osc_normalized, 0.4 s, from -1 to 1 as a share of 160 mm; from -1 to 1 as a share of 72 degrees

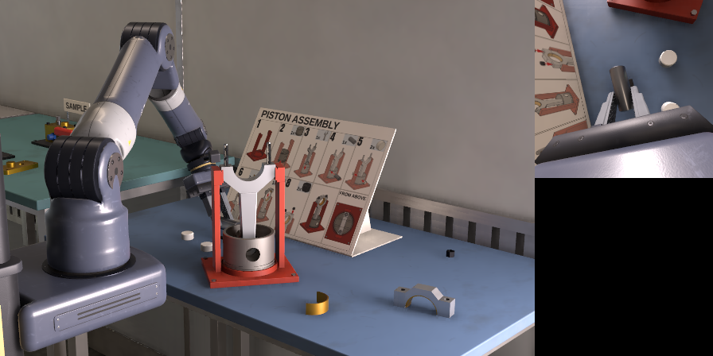R 551 181 39, 1 -49 -87, -100 0 0, 28. Base. Camera -734 -1214 624, 69 68 -25, 70 -72 0

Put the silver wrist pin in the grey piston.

[-0.283, -0.398, 0.311, 0.007, 0.003, -0.307, 0.99, 0.000, 0.000, 0.000]
